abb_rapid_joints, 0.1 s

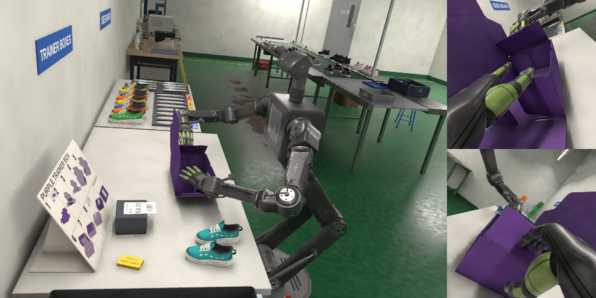R joints 45 47 -44 80 130 -76 -82, 461 -159 106, -5 57 -82, -6 82 57, 70, tips 15 6 125, 21 87 126, 5 95 124, -12 88 121, -28 89 109. L joints 34 54 -52 101 115 -42 -53, 426 117 37, -3 -49 -87, -41 80 -44, 49, tips 68 -88 86, 34 -146 93, 6 -157 98, -23 -148 93, -49 -124 82. Torso joints 394. Base. Camera 637 1528 839, -19 -90 -39, -98 15 12
T_ROB_R: MoveAbsJ [44.6,46.7,-44.2,80.2,130.1,-75.8,-81.6], vmax, fine, tool0;
T_ROB_R: g_MoveTo 69.7;
T_ROB_R: Set_thumb [14.9,6.0,124.8];
T_ROB_R: Set_index [20.9,86.7,125.6];
T_ROB_R: Set_middle [4.7,94.7,123.8];
T_ROB_R: Set_ring [-12.2,88.2,121.3];
T_ROB_R: Set_little [-27.5,88.8,108.8];
T_ROB_L: MoveAbsJ [33.6,53.8,-51.6,100.9,115.5,-41.9,-52.6], vmax, fine, tool0;
T_ROB_L: g_MoveTo 48.5;
T_ROB_L: Set_thumb [68.3,-88.0,86.5];
T_ROB_L: Set_index [33.9,-146.2,93.1];
T_ROB_L: Set_middle [5.9,-156.8,98.2];
T_ROB_L: Set_ring [-23.3,-147.8,93.5];
T_ROB_L: Set_little [-48.9,-123.9,81.9];
Set_torso [394.5];
Set_base [0.0,0.0,0.0];

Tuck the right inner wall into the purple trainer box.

T_ROB_R: MoveAbsJ [42.1,43.7,-43.9,79.5,131.1,-73.7,-83.7], vmax, fine, tool0;
T_ROB_R: g_MoveTo 61.3;
T_ROB_R: Set_thumb [14.9,10.0,124.3];
T_ROB_R: Set_index [20.9,82.0,125.6];
T_ROB_R: Set_middle [3.6,87.4,124.8];
T_ROB_R: Set_ring [-12.2,82.7,121.3];
T_ROB_R: Set_little [-27.5,82.4,108.8];
T_ROB_L: MoveAbsJ [33.5,53.6,-52.1,100.2,115.3,-42.2,-52.3], vmax, fine, tool0;
T_ROB_L: g_MoveTo 51.1;
T_ROB_L: Set_thumb [68.5,-85.6,88.9];
T_ROB_L: Set_index [34.0,-146.4,93.0];
T_ROB_L: Set_middle [5.9,-157.0,98.0];
T_ROB_L: Set_ring [-23.4,-147.9,93.3];
T_ROB_L: Set_little [-49.6,-121.0,85.7];
